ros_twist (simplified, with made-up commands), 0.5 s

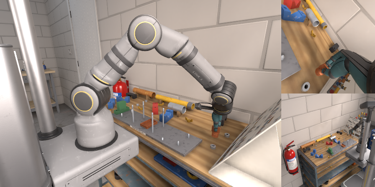R 473 -251 80, 1 0 -100, 95 32 1, 1, tips 14 31 104, 17 45 105, 4 43 105. Base. Camera -132 -468 411, 63 72 -28, 74 -67 -4

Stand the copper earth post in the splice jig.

twist: {linear: {x: 0.000, y: 0.000, z: 0.119}, angular: {x: 0.00, y: 0.00, z: 0.00}}
gripper: {position: 0.000}
thumb: {thumb_x: 0.000, thumb_y: 0.000, thumb_z: 0.000}
index: {index_x: 0.000, index_y: 0.000, index_z: 0.000}
middle: {middle_x: 0.000, middle_y: 0.000, middle_z: 0.000}
cmd_vel: {linear: {x: 0.000, y: 0.000}, angular: {z: 0.000}}
